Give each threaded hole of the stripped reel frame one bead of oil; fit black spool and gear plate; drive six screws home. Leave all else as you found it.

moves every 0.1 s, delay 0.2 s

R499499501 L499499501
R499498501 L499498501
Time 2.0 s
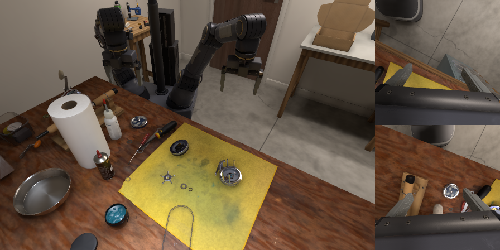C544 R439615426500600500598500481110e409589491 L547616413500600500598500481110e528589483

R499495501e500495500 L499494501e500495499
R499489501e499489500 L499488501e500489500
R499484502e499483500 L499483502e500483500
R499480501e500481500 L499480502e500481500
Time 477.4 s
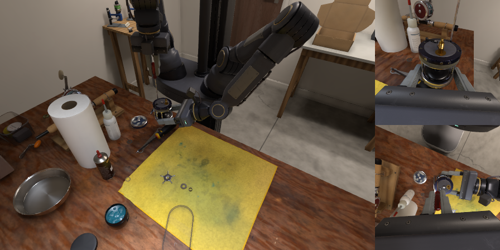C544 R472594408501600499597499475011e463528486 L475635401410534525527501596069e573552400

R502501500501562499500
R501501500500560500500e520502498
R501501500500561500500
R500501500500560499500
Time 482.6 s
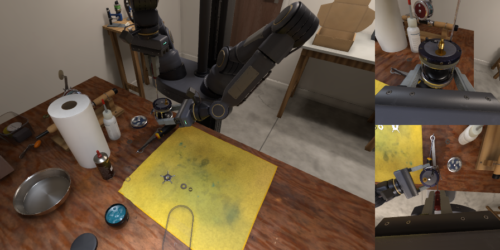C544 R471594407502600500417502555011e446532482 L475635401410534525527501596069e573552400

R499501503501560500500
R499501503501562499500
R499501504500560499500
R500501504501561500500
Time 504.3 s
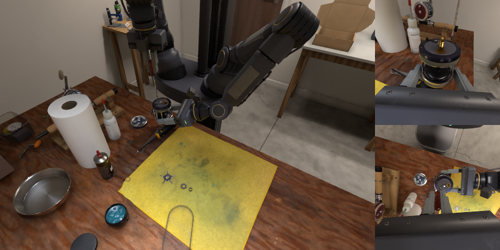C544 R470591409506600499598494480011e461527488 L475635401409534525527501596069e573552400

R493499481498468501500
R493501481498468501500e498509480
R495502486498470501500e498508484
R498501493498481500500e498505491
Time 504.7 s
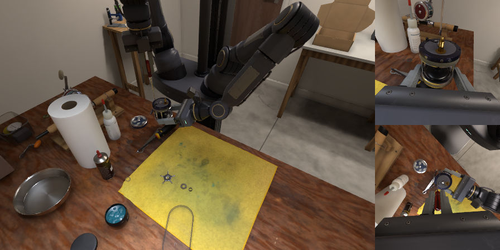C544 R468590402506600499596495527011e458529483 L475635401409534525527501596069e573552400

R498500499499494500500
hold
hold
R501501501
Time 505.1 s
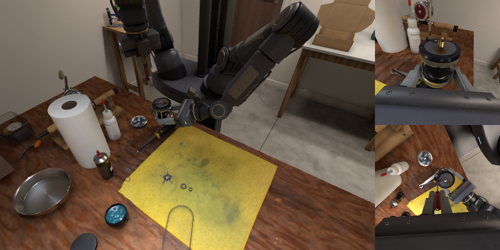C544 R467591399506600498587496549011e457531479 L475635401409534525527501596069e573552400

R501503501
hold
hold
hold
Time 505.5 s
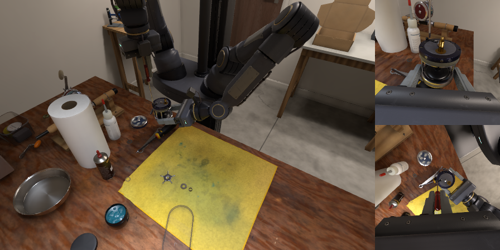C544 R467592399506600498587496549011e457531478 L475635401409534525527501596069e573552400

R500500502
R500501502
hold
hold
hold
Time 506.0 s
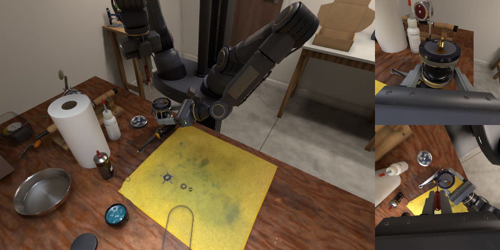C544 R467592399506600498587496549011e457531478 L475635401409534525527501596069e573552400

R499499501
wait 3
R499502502
R500504502
R500505502
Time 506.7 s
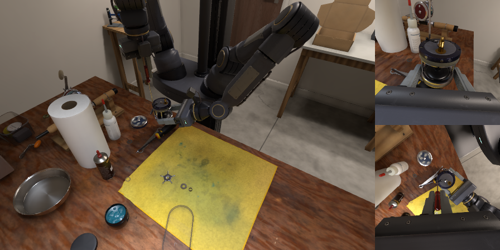C544 R467592399506600498587496549011e457531478 L475635401409534525527501596069e573552400

R500504502500503500500
R500502502501522499500
R501501502502542499500
R502500502503553499500
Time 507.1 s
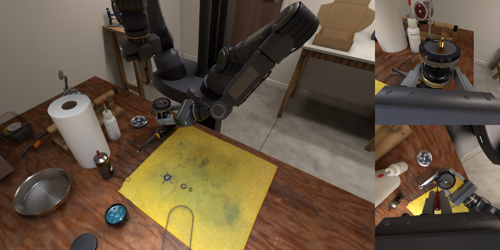C544 R467594399506600498588496547011e457531478 L475635401409534525527501596069e573552400

R502500502503554499500
R501501502503555499500
R501501501503555499500
R501500501503554499500e517501497
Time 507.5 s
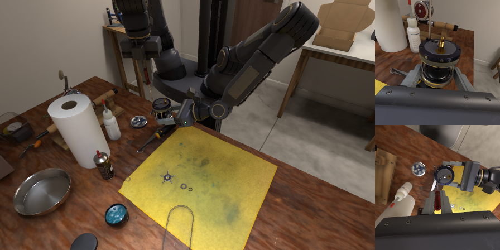C544 R467594399506600498598494480011e462531479 L475635401410534525527501596069e573552400

R501500500503555498500
R501501500503555498500
R500501500503555499500
R500501501503554499500
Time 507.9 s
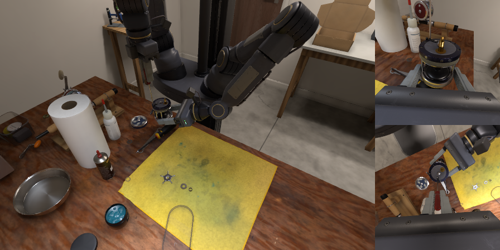C544 R468594399506600498553495416011e468531478 L475635401410534525527501596069e573552400

R500500501503555499500
R500500500503554499500
R500501500503554499500
R499501500503555499500e518506494
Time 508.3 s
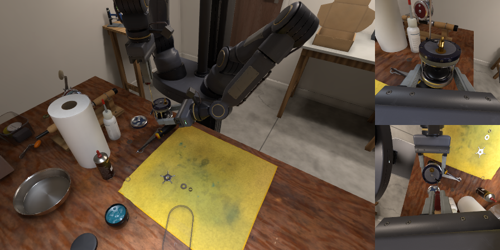C544 R468594398506600498475500403011e474532478 L475635402410534525527500596069e573552400

R499501501503555499500
R499501501503554499500
R499500501503550499500
R499497501502532499500
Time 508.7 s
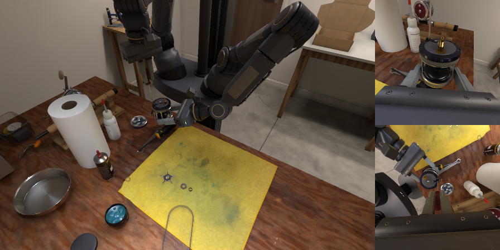C544 R468594398506600498413504451011e481534476 L475635401410534525527500596069e573552400

R500495501500508500500
R500496502498477500500
R501498502497453500500
R501499502496442500500
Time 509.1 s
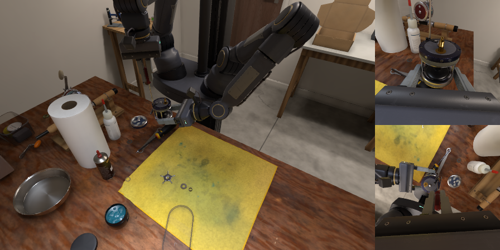C544 R467593397505600498400505495011e484535475 L475634401409534525527501596069e573552400

R501499503496440501500
R501499504496440500500e486496503
R500499503496441500500
R500499503496439501500
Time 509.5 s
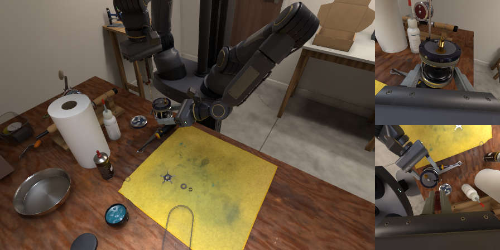C544 R468593398506600498433502426011e477533477 L475634401409534525527501596069e573552400

R500499503496441501500
R500499503496440501500
R499499503496440501500
R499499503497440501500
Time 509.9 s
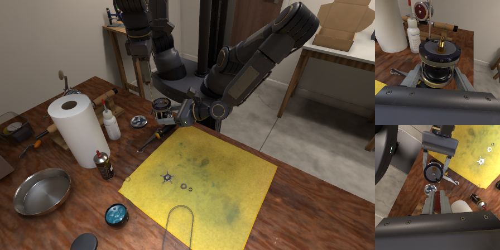C544 R468593399506600498515497401011e471531478 L475635401409534525527501596069e573552400

R498499503497440501500
R498499502496439501500
R498499502496440501500e488500500
R498499502496440501500
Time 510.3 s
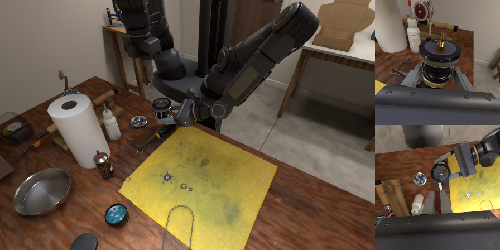C544 R468593399506600499586494450011e464531479 L475635401409534525527501596069e573552400

R498500501496440501500
R498500501496439501500
R498499501496439502500
R499499500496440502500
